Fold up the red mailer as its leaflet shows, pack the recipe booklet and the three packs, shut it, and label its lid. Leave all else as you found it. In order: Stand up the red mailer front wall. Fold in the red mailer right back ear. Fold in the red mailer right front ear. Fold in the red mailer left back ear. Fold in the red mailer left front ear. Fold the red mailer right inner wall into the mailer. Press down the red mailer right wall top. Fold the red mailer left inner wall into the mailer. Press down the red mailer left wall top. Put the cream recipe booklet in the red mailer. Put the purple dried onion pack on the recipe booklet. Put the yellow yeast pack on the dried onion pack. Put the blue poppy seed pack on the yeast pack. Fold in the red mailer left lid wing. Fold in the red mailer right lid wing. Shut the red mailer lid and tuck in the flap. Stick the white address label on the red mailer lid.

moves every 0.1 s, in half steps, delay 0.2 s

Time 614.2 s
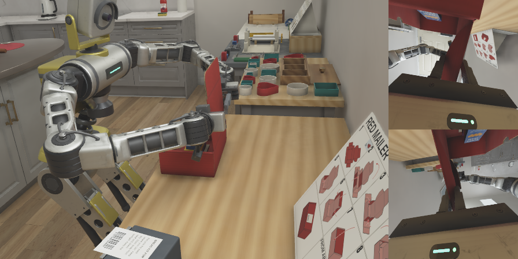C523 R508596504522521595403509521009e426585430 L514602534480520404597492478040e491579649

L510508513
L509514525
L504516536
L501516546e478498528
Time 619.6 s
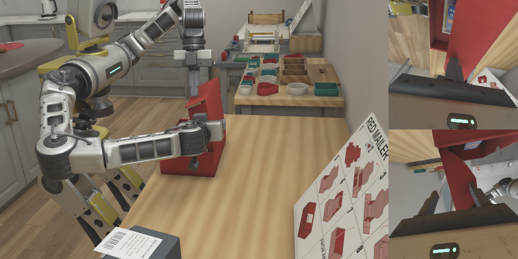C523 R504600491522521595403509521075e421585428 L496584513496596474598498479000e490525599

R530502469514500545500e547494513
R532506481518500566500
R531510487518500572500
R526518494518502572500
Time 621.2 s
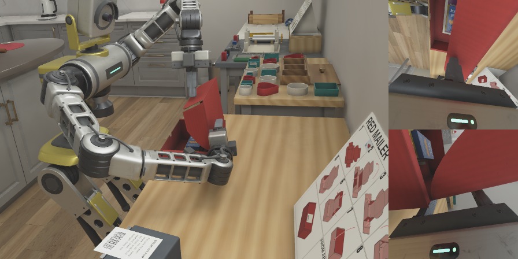C523 R512612506511502599478403504078e439591437 L490587514500596473598494479000e489523600

R487508501490500455500 L449562509498502490500
R487508501492500458500 L456564508498502490500
R487510501493500460500 L465568507498500490500
R488510502493500465500 L474566506498500490500
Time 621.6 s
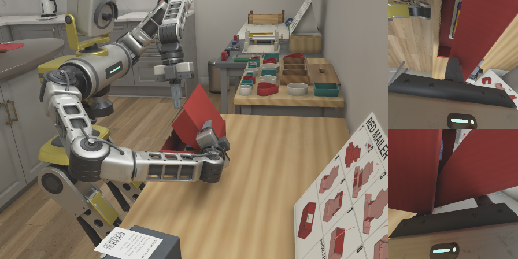C523 R509613507512505599451414510078e435593436 L480597516507596472597487479000e485519598

R488510502492500466500 L481560505499500493500
R490510502493500469500 L488554504499500493500
R490510502494498474500 L492550503499500493500e476492460
R493508501496498483500e495498496 L490534502500500494500e475490466
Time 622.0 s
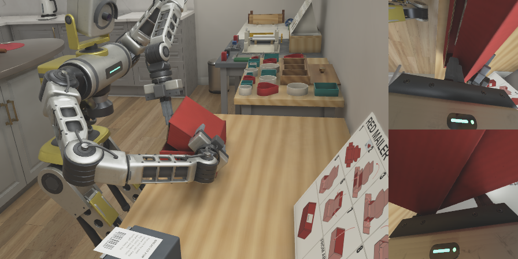C523 R507615507514507599427433516078e431594435 L474611517514594470596480480000e481517590

R496504500499500493500 L483508504e481490483
R496504500497500492500 L472480515e483480510
R493508501494498482500 L461458532e478470537
R490514502494498474500 L469446559502500505510
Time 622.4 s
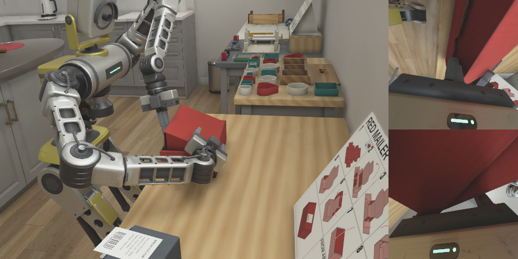C523 R506616507515508599420442517078e430594434 L470614519516594470595477480000e476514587

R490518502492500466500 L495448591508500512508
R492516503491500468500 L521456612511498515505
R493512501493500471500 L533464620513498516500
R495510502494498478500 L543474622512500512519e505544649
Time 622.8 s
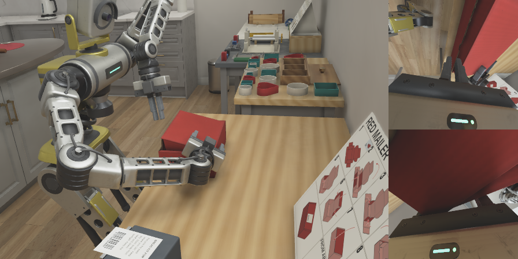C523 R504618508517509598411459519078e428596434 L468604533512596473596483480006e479512610

R496508500497498486500 L553484619511500505500e488548640
R497504501499500493500 L558490617510500502530e478556632
L562494617510500502500e473566623
R500502500 L549498592508500501500e478560590
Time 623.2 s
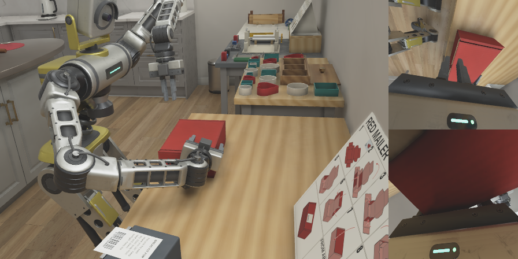C523 R503620508518510598406473520078e427597434 L479599562506598481597490479036e477523641

L524500547e490534541
hold
hold
R503488497 L523494481504462502500
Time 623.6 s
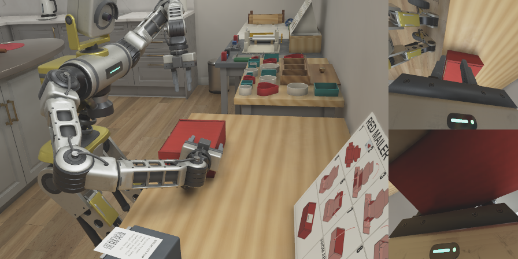C523 R503620508518510598406473520078e427597434 L485598574505599484597491479036e474531653

R504470491 L546490461507426505500
R500444478 L553492450508412508500e522442410
R493428465496500498495 L552498452508412508500e518450408
R472442437478506495500 L551506454506412507500e519466413
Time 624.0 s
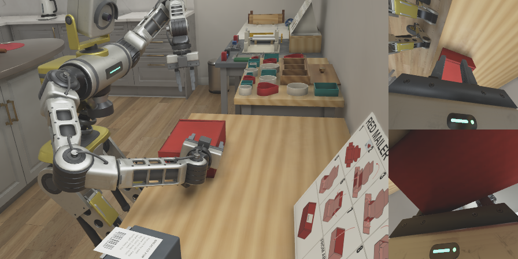C523 R504616507518510598406473520078e426594432 L492597568507599490599494513036e478523641

R453468405458514491496 L551516454503412508500e525484419
R442482389450518490500 L549524455501412507500e535508432
R440484389448518489495 L545532458500414506500e538520440
R441484391446516489500 L541534465500422506500e537528452
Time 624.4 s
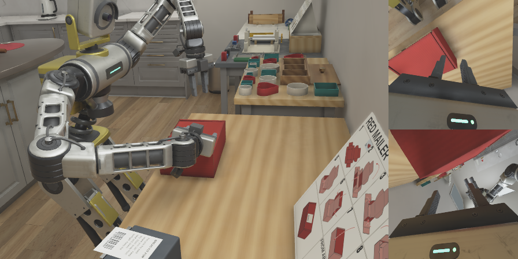C523 R496605490526529592407483531069e409580425 L503599558505600498570498571036e484520623

R441482391446516489495 L534528471500434506500e529524462
R441484391447518491500 L518518483500462504500
R440486389447518491495 L507506494500488500500
R440484389448516489500 L500500500
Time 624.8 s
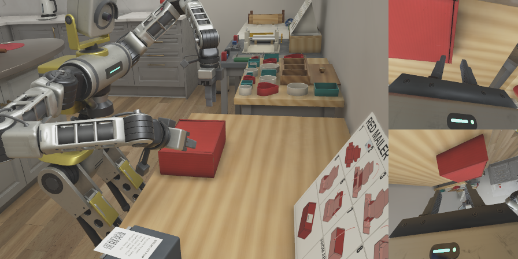C523 R482601464542562566412508548059e387569426 L511606550500600500523500597036e490524614

R441486391448516489495
R436496393446518490500e412478541 L500500500500500500500
R430504397446518490494
R423516403444518490500
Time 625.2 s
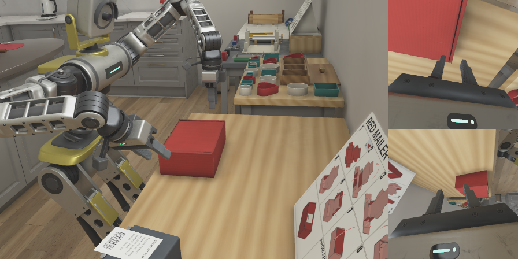C523 R468599440554578531421535550049e367562433 L511606550500600500522500598036e490524614

R416528409444520490495
R414534415444520490500
R420536417446518489500e431486578
R439536432460512492500e457500552
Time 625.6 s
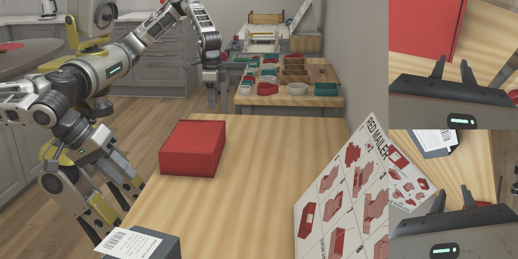C523 R453603422561579494430557542038e348557449 L511606550500600500522500598036e489524614

R463534448476508496500e483508521
R484522470e496500505
R494508489e500498500
hold
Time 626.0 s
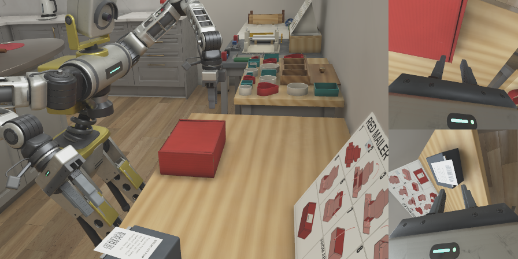C523 R441610409564571469436571531038e343557456 L511606550500600500522500598036e489524614

hold
hold
hold
R509508489
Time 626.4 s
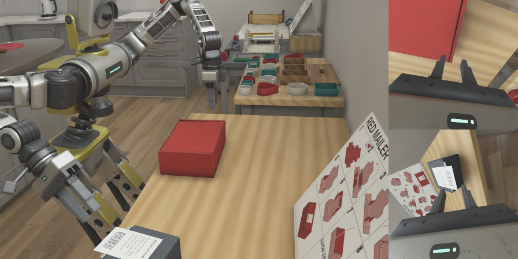C523 R441610409563571469436570531038e342557456 L511606550500600500522500598036e490524614

R519518475498498499500
R531532472
R538540477
R535538484
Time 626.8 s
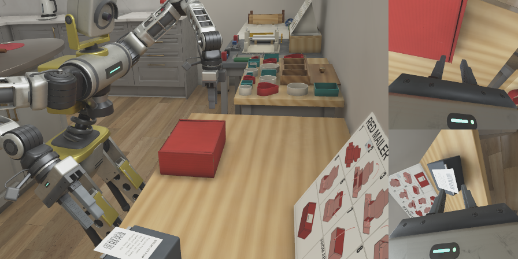C523 R445614404564571469436571530038e346558451 L511606550500600500522500598036e490524614

R526528489500500500475
R513510495
R503494497500500500468
R500482500
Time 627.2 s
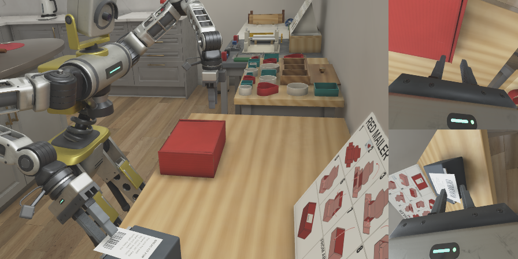C523 R451620402564571470436571530013e352560445 L511606550500600500522500598036e490524614

R492496503
R490498504
R495498502
R505488498
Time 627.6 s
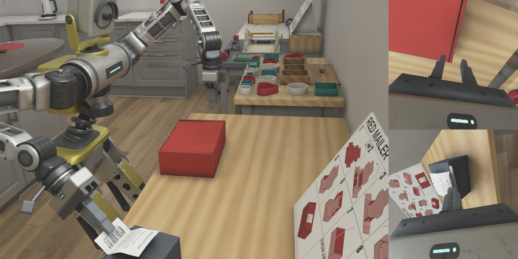C523 R450616402564570469437571530000e351559446 L511606550500600500522500598036e490524614

R510476496e504506495
R513462495e504508495
R516450492
R516444492
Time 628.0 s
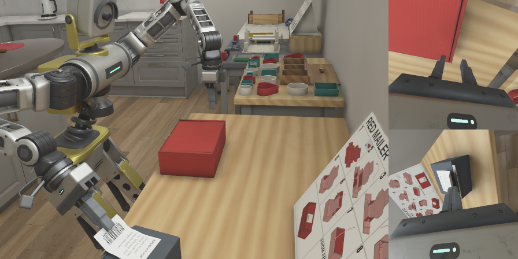C523 R453610401564571470436571530000e352560445 L511606550500600500522500598036e490524614

R518440492
R516440492
R514444493
R508464497
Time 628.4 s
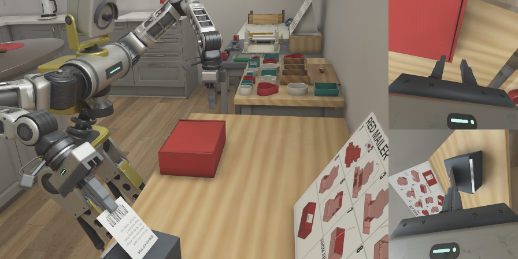C523 R456597399564571470436571530000e354560443 L511606550500600500522500598036e489524614

hold
hold
hold
R500500500
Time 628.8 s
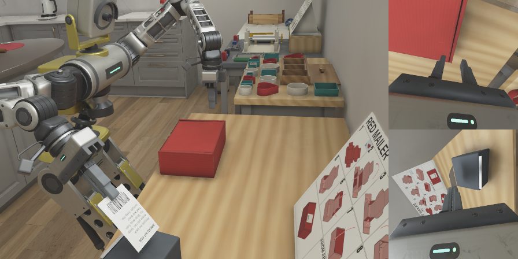C523 R457594399564571470436571530000e355560442 L511606550500600500522500598036e489524614

B499500500
B490500500
B477500500
B466500500
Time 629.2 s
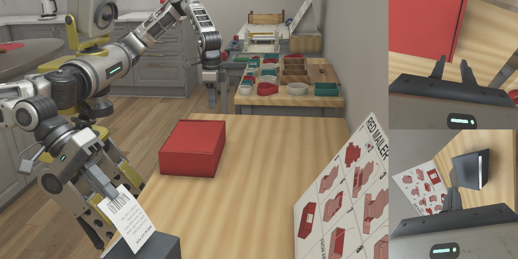C523 R455595399564571470436570530000e354560442 L509606551500600500522500598036e488524614

B466500499
B478500499
hold
hold
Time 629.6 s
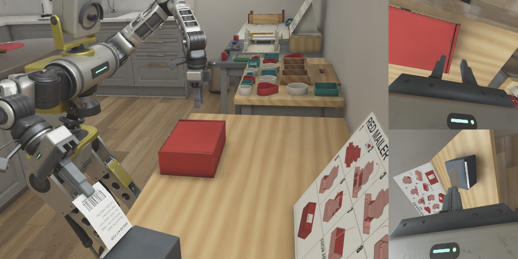C523 R442594402564570469436571530000e341560446 L496605554501600500522500597036e476524617

hold
hold
hold
hold
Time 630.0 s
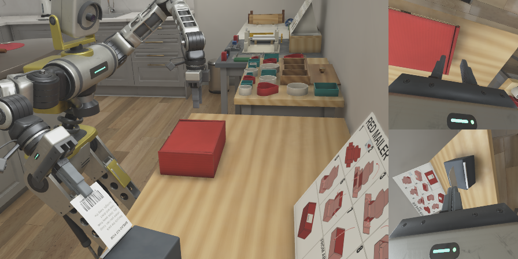C523 R443594402564571470436571530000e341560446 L497606554500600500522500597036e476524617

R537500537500498500500 L536500491
R572498573500496500500 L570500483
R589498589500494500500 L570502483
R586498590500494500500 L546500489
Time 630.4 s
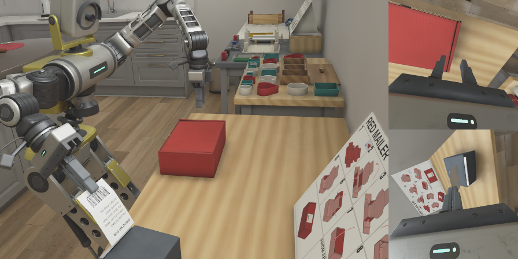C523 R451594410564571470436571529000e345559442 L505606552500600500522500598036e478527615

R584498589500494500500 L522498494
R586498590500494500500
R584498591501494498500
R579498591501494498500
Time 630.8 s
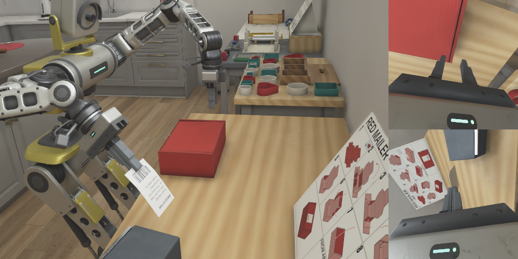C523 R472594431565571474434571526000e363564432 L511606550500600500522500597036e480530612

R572498597500494500500
R565498605500494500500e623530490
R554498611500494500500e617524501
R542498613500494500500
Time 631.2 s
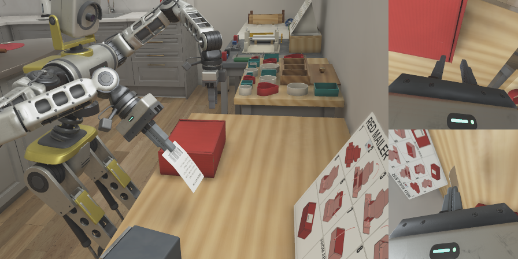C523 R485594450566571476433570524000e389573428 L511606550500600500522500597036e480530612

R532500617500494500500
R527500619500494500500
R519502621500494500500
R512502622500494500500
